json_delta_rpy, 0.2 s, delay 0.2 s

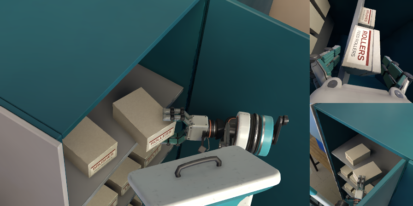R 492 -107 40, 60 80 0, 0 0 100, 120. Camera -309 641 1453, 48 -43 -76, -59 -80 7

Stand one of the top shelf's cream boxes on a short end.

{"arm": {"position": {"x": 0.3, "y": -0.4, "z": 0.2}, "grip": 0.67}}
